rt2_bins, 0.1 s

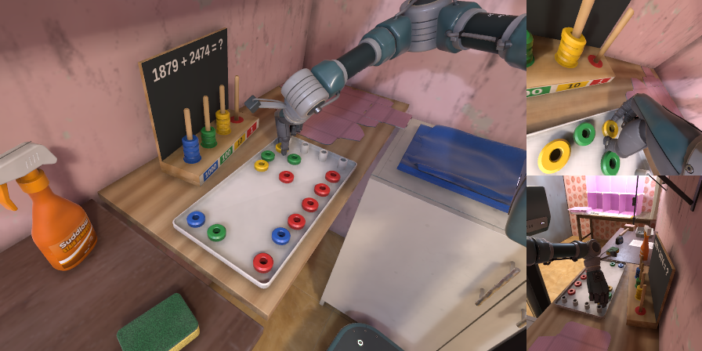R 536 -97 22, -3 -4 -100, 76 -65 1, 17, tips 15 24 124, 15 68 125, 7 44 70, -10 40 63, -21 40 56. Camera 170 425 457, 48 -59 -65, -74 -67 6

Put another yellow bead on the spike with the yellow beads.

0 131 128 137 128 128 126 249 128 128 128 128 128 128 128 128 128 128 128 127 128 128 127
